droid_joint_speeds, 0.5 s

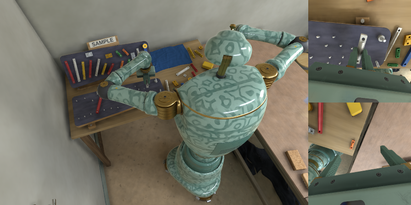R joints 97 73 -86 128 127 -111 57, 389 -311 175, 1 1 -100, 56 -83 0, 110. L joints 88 55 -87 116 115 -105 81, 442 242 112, 0 0 -100, -22 -98 0, 13. Torso joints 296. Base. Camera -364 397 1120, 53 -12 -84, -30 -95 -5

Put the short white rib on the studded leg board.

[0.00, 0.00, 0.00, 0.00, 0.00, 0.00, 0.00, 0.00, -0.05, 0.00, -0.09, 0.17, -0.15, 0.11, 0.54, 1.00, 0.000, 0.000, 0.000, 0.000]
